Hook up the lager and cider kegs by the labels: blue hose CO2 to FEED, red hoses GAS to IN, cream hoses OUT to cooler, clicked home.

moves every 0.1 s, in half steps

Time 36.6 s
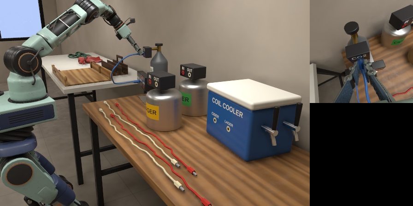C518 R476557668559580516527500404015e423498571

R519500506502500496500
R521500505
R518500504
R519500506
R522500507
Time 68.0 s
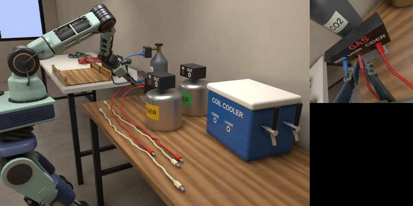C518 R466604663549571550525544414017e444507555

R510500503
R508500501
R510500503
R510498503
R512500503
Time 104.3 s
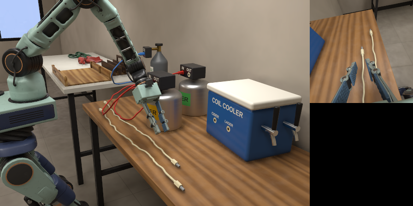C518 R505610496535577446417498444030e441484500

R514538465502518496500
R507522485500508497500
hold
hold
hold
hold
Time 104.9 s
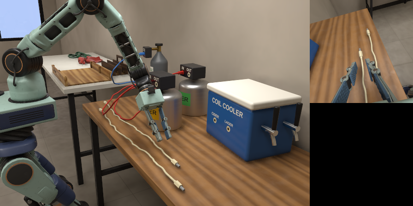C518 R507614493533576444414500449030e446489499

R506508491
R512516482501502502500
R520526469
R527532459501504502500
R531538454
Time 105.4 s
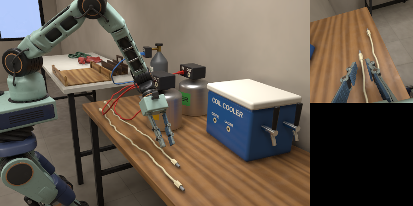C518 R510618488531577444413499451030e448493496

R529540455502504499500
R520536466
R512532479
R507528490500500500500
R504522495
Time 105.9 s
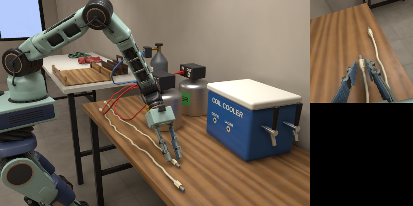C518 R516628479529577444412500453030e453501493

R500512497
hold
hold
R500500500500500500470
hold
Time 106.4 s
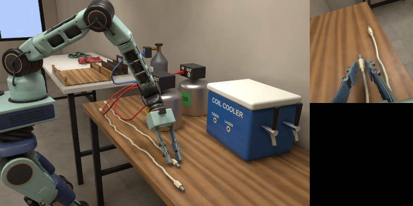C518 R516630479529577444412500453028e453503493

hold
hold
hold
hold
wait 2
R500488500500498500500e493490490
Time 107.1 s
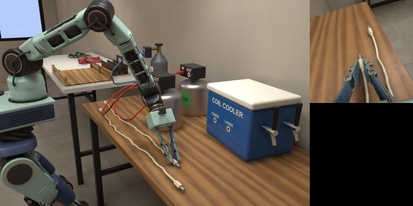C518 R516630479529577444412500453017e453503493

R501472502500492500500
R506450508500484500500
R512438521500474500500
R526444540500464500500
R537462555500456500500
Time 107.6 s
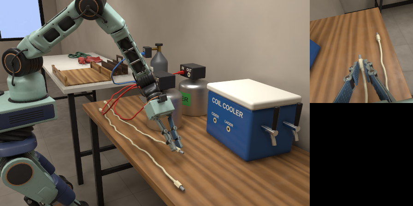C518 R518619482538577449420500440017e447492492

R543478560500452500500
R541486561500452500500
R542488559500452500500e492494489
R541490557501452502500
R540492553503450500500
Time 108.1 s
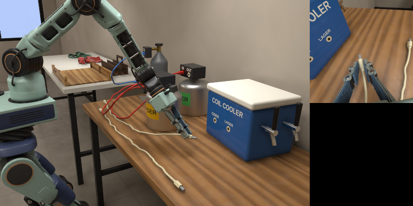C518 R529613498556577470454499411017e444489492

R540492553502450499500
R536494550502452499500
R534494552502452499500
R536492553502452499500
R536492553500452500500
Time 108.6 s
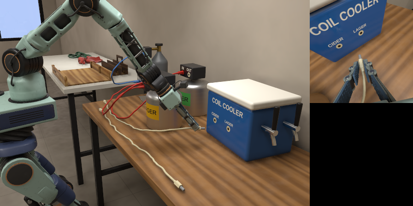C518 R540611514564577501502500400017e444490489

R536492550500454500500
R535492542502460499500
R531494530502472499500
R527498517500482500500
R517498510
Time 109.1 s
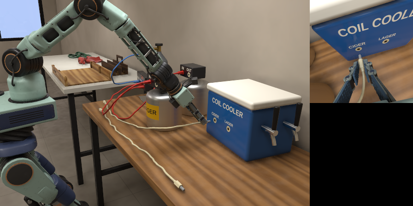C518 R549609524560577521533500406017e447493492

hold
hold
hold
hold
hold
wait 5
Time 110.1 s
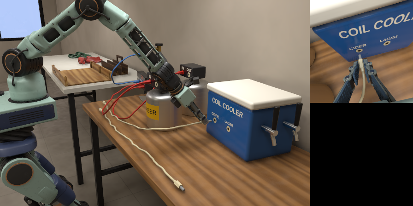C518 R550609524560577522534500406017e448493492

R504500502
R508500501500498500500
R510500500
R510498500
R510498503
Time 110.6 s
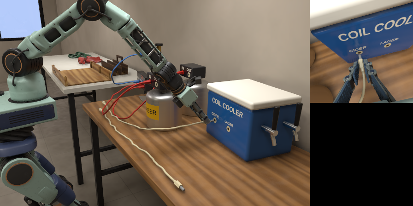C518 R552609524560577522535500406017e448494494

R510500503
R511500502500498500500
R511498502
R510498503
R510500503
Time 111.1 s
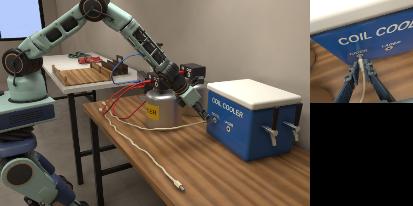C518 R555609525560577523536500407017e450495497

R510500503
R511500505
R513500505
R513500505
R512500503
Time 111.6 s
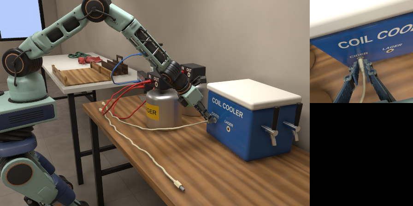C518 R557609526560577523536500407017e451496500

R513502505
R516502506
R517502507
R520500508
R520500508
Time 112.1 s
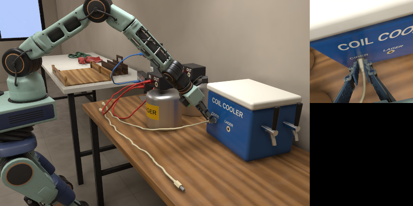C518 R558609526559578523536500407017e451497503

R519502506
R520502508
R523502508
R526502509
R503504500500500500500
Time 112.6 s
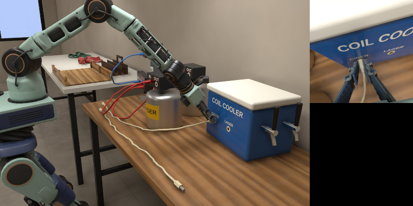C518 R559609526558578523536500407017e452497505

R501502502500500497500
hold
R503502500
hold
hold
R500500500502500499500
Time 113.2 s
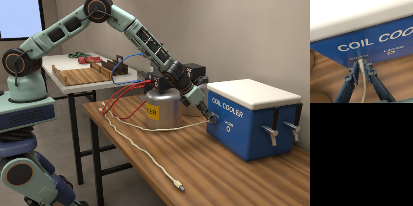C518 R558609526559577523536500407017e452497503

R497500500
hold
hold
R497500500500500500515
R497500500500500500513
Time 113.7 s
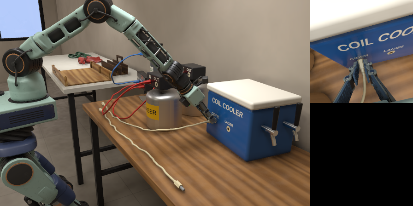C518 R558609526560577523535500406017e452497502

hold
hold
hold
hold
R496494498
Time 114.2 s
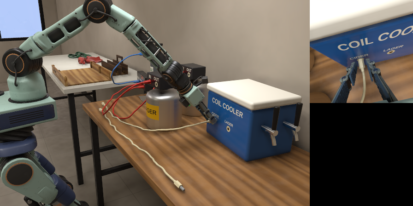C518 R558609526560577523535500407030e451497501

R489484495
R476466490500504500500
R460448482500514500500
R448452466500526500500
R446478445500538500500
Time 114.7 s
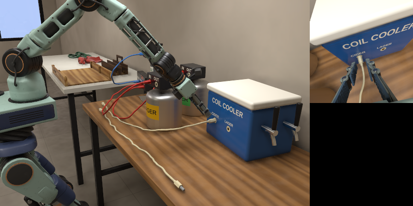C518 R550600522562577517526500403030e444486501

R449504428500548500500
R451518422500552500500
R450522420500550503500
R446522418500550503500
R444518417500550500500
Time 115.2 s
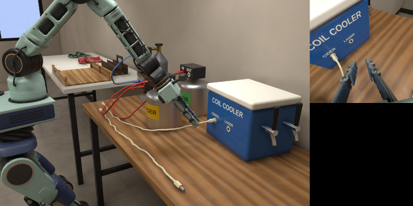C518 R536603501563577488480501402030e438481498

R440518413498550501500
R439516411498550501500
R438514409498552501500
R439514411500550500500
R438514409501552502500
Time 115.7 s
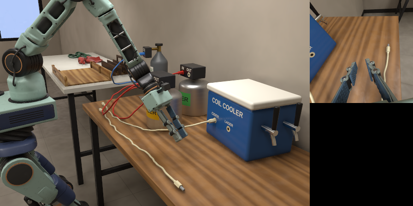C518 R520607478551577461438501421030e437480497

R442516411500550503500
R447518420498546501500
R463522441498536501500
R480524462498524501500
R494520482500512500500
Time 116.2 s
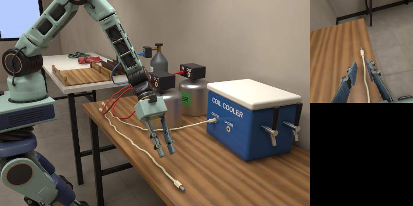C518 R508612459532577446414500449030e440483494

R499510496500504500500
hold
hold
hold
R506506491
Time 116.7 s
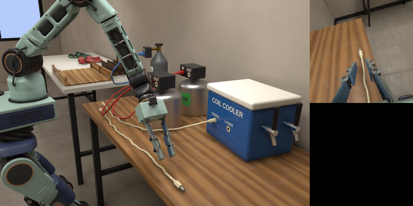C518 R508614458531577445413500451030e441484494

R512516482500502500500
R518528467
R526534457
R528538453497502500500
R527538456
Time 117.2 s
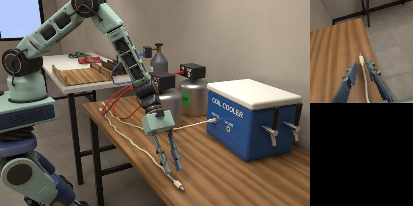C518 R514622448530577444412499452030e446492490

R521536468
R511532477
R506526488
R505520494
hold
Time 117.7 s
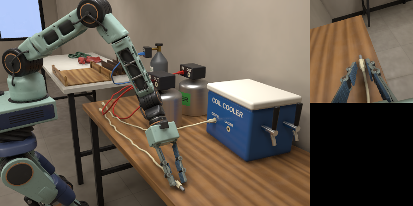C518 R517630444530577444412500452030e451500487

R500504500
hold
hold
hold
R500500500500500500470
hold
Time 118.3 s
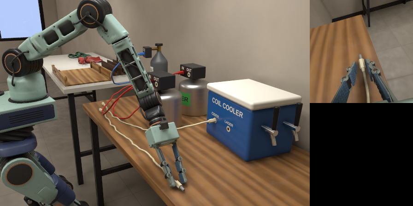C518 R517630444530577444412500452028e451501487

hold
hold
hold
hold
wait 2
R500486500500498500500
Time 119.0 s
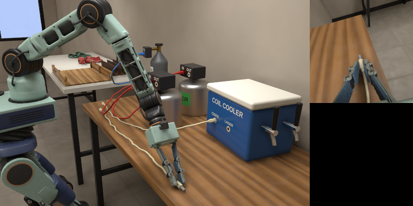C518 R517630444530577444412500452017e451501487

R501470502500494500500
R507450510500484500500
R515438521500474500500
R529446543500466500500
R543462563500456500500
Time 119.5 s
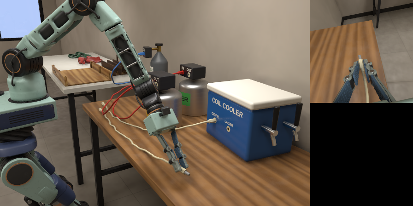C518 R521617449541576450423500437017e444490489

R552480573500452500500
R555486577500450500500
R554488572502452499500
R554488572502452499500
R552488569502452499500
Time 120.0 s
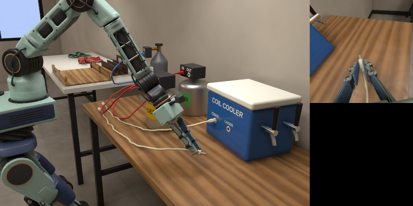C518 R533613466557576470454500411017e443488488

R553490570502450499500
R552490569500452500500
R550492570500450500500
R549492573502450499500
R548492567503452500500
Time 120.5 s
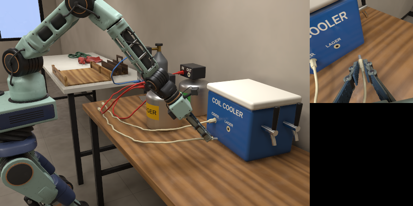C518 R548610488565576501503499400017e444492482

R545494559503456500500
R544496555502460499500
R537496538500472497500
R528498519500484500500
R516500508
